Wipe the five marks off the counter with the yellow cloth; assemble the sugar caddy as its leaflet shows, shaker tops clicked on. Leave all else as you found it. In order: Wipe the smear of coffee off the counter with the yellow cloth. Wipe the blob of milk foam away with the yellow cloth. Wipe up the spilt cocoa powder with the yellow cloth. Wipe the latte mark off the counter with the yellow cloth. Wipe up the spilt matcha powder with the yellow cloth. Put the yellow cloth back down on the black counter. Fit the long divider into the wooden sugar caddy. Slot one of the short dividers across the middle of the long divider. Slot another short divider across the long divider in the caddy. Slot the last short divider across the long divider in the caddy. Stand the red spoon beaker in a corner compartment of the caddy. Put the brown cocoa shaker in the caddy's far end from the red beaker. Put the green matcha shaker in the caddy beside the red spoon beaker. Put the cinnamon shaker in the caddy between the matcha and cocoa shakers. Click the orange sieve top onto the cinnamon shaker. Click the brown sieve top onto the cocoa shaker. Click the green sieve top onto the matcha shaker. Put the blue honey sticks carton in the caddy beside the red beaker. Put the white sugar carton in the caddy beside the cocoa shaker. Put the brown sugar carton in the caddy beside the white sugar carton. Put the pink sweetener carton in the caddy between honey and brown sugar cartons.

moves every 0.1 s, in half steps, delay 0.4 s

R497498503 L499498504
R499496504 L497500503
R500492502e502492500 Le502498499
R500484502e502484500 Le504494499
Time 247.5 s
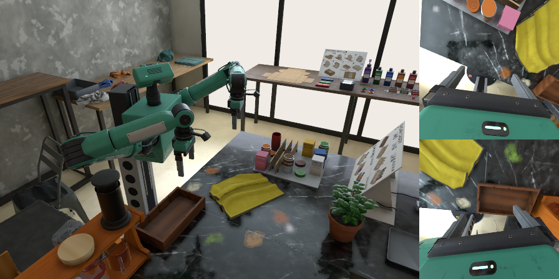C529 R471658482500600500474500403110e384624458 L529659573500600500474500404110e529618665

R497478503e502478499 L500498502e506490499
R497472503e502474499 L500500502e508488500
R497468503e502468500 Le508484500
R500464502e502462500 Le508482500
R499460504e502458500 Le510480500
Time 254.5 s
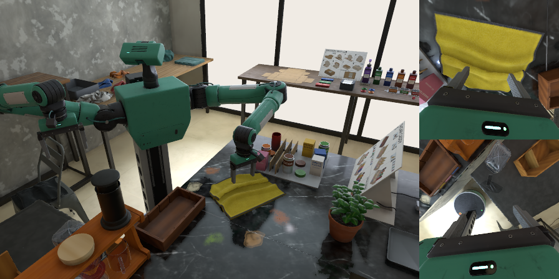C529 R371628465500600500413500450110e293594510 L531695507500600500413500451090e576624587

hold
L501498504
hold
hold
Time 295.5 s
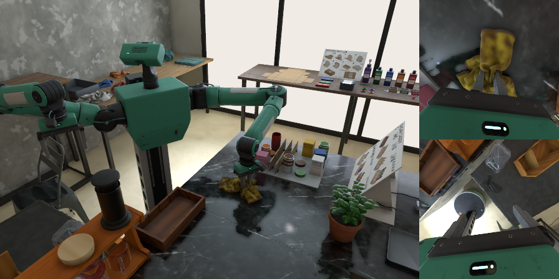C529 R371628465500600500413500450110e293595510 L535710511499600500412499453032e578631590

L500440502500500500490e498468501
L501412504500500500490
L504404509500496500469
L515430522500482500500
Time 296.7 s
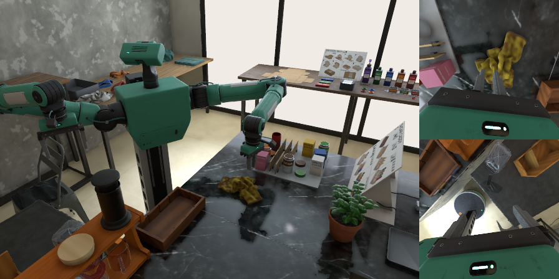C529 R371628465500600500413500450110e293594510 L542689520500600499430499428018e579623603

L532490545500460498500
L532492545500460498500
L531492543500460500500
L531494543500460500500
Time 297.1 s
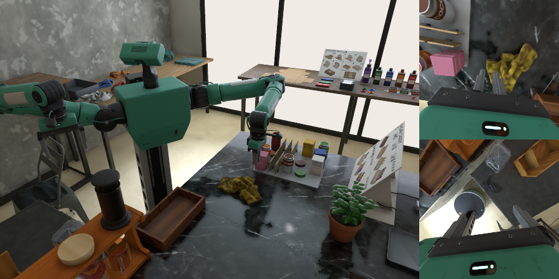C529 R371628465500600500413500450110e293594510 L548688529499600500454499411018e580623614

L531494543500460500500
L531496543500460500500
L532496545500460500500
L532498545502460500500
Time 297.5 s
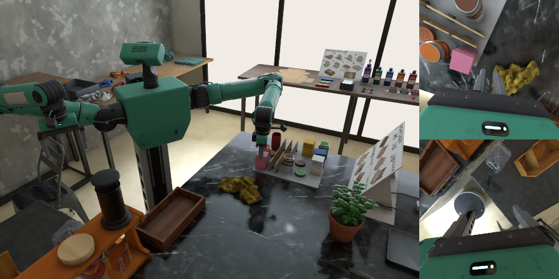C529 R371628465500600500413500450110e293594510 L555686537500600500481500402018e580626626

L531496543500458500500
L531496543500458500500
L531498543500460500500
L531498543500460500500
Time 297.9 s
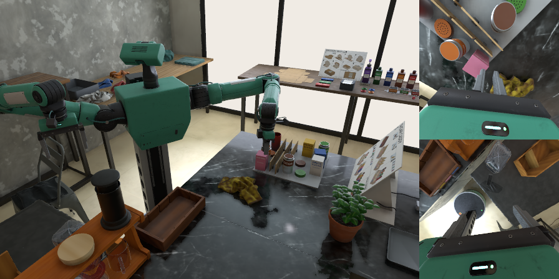C529 R371628465500600500413500450110e293594510 L562685546500600500510500401018e578629636

L531498543500460500500
L531498543500460500500
L531498543502460500500
L531498543502460500500
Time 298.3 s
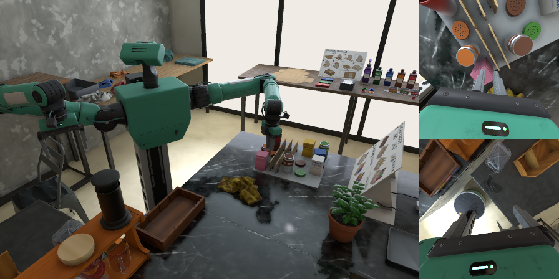C529 R371628465500600500413500450110e293594510 L568685555500600500539500408018e576632646

L531500543500460500500
L531500543500460498500
L529498542500462498500
L524498535500468500500
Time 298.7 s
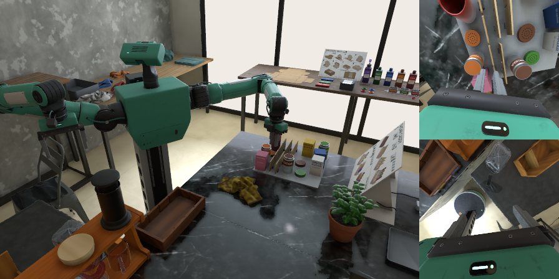C529 R371628465500600500413500450110e293594510 L575685563499600500564500423018e573635655

L516500527500476500500
L509500515500486500500
hold
hold
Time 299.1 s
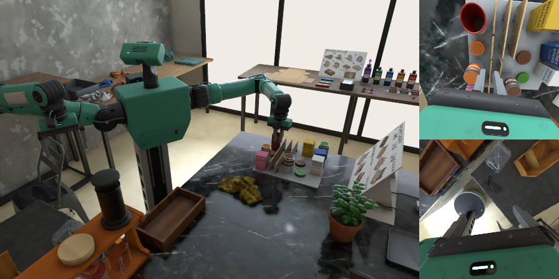C529 R371628465500600500413500450110e293594510 L581685572500600500583500444018e569638662

L498498501
hold
hold
hold
L498498501
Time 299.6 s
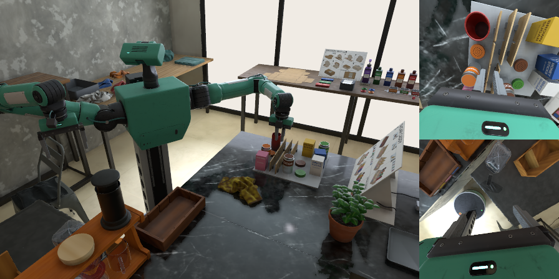C529 R371628465500600500413500450110e293594510 L583685574500600500587500451018e568639665

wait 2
L500522498
L501546494
L503566495502500499500
L503572497
L500564500
L498548501
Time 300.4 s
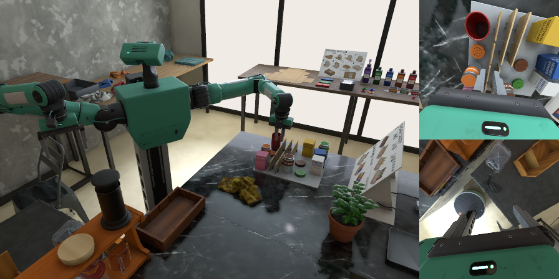C529 R371628465500600500413500450110e293594510 L583687574500600500587500451018e568639665

L498524501
hold
hold
L498498501498500500481
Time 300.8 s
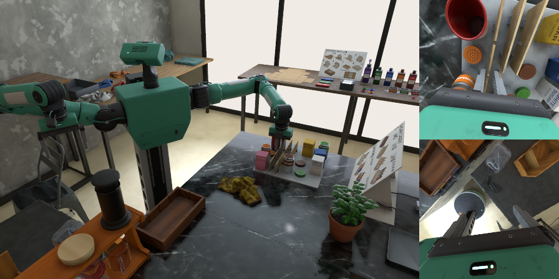C529 R371628465500600500413500450110e293594510 L584701573500600501587500451018e568639664

hold
hold
hold
hold
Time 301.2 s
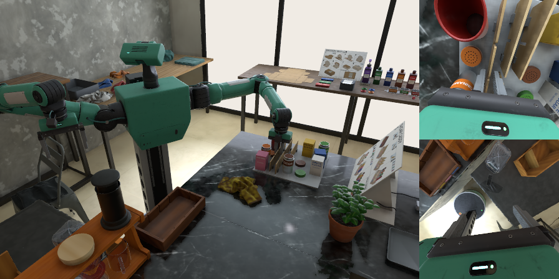C529 R371628465500600500413500450110e293594510 L584704573500600501587500451018e569639663

hold
L500470502
L500440502
L498410501
L496396501
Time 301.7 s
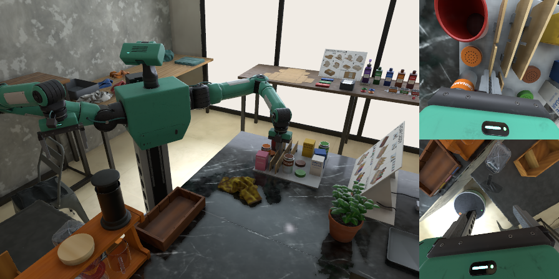C529 R371628465500600500413500450110e293594510 L584704573501600500587500451003e568639664

L491388496
L481400487502502500500
L453436466
L427476443
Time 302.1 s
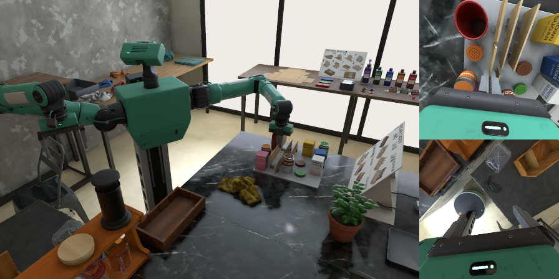C529 R371628465500600500413500450110e293594510 L584691573501600500587499451003e568638665

L414500432
L410506431e526474426
L410506431
L411504433
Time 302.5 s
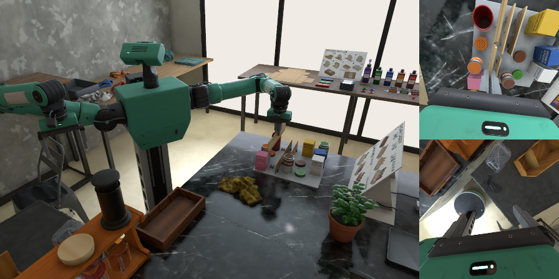C529 R371628465500600500413500450110e293594510 L577674568501600500587500451003e570636660

L412506431
L412506431
L410506431500502500500e514474392
L412506431e507472388
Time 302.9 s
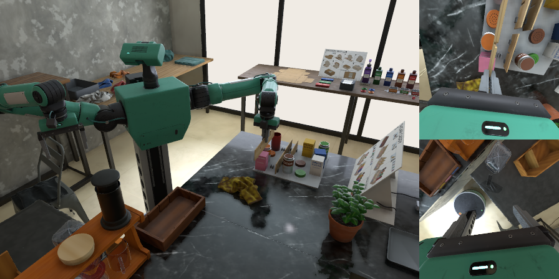C529 R371628465500600500413500450110e293594510 L559676553501600501587500451003e576631645

L412506431e499472385
L414506432
L413506434
L412506431
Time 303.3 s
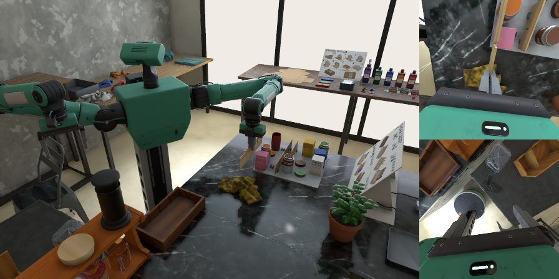C529 R371628465500600500413500450110e293594510 L541677538501600501587500450003e580626624

L414506432
L412506431498502500500e463486384
L412506431e457488389
L413504434e450488393
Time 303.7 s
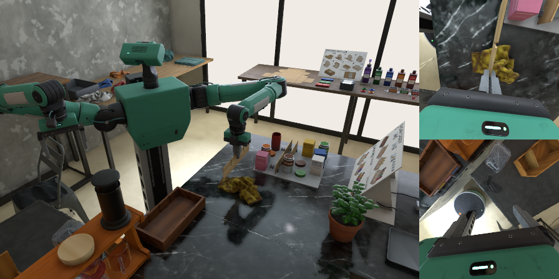C529 R371628465500600500413500450110e293594510 L523679523501600501587500450003e579622600

L413506434
L413506434
L414506432
L414506432
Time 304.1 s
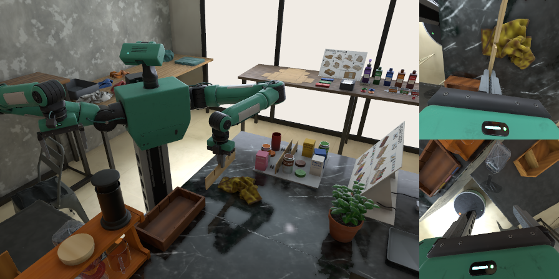C529 R371628465500600500413500450110e293594510 L504681508501600500586499449003e571619576

L413506434
L415504434498502501500
L413504434e415500426
L414506432e408502428
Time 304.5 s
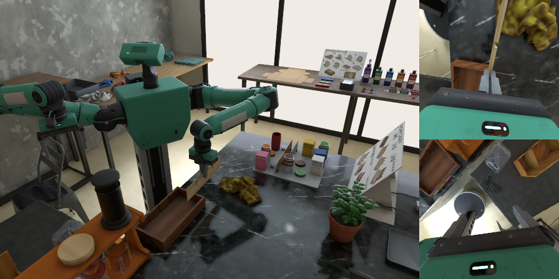C529 R371628464500600500413500450110e293594510 L486682493501600501586500449003e559619555

L417506434
L424508440
L446516458
L470526478500502500500
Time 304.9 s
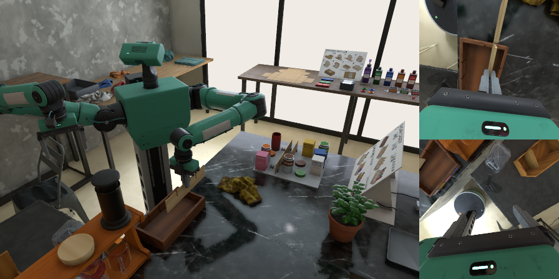C529 R371628465500600500413500450110e293594510 L468684479501600500586500448003e543619538

L493520494
L502508500
hold
hold
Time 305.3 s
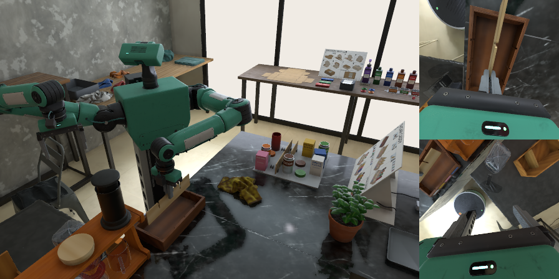C529 R371629464500600500413500450110e293594510 L454687468501600500586500448003e526621527

hold
hold
hold
L503496505
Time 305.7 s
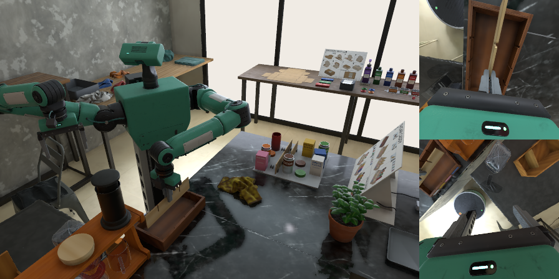C529 R371628465500600500413500450110e293594510 L454689467501600500585500448003e524623526

hold
hold
hold
L504504499
L507508496
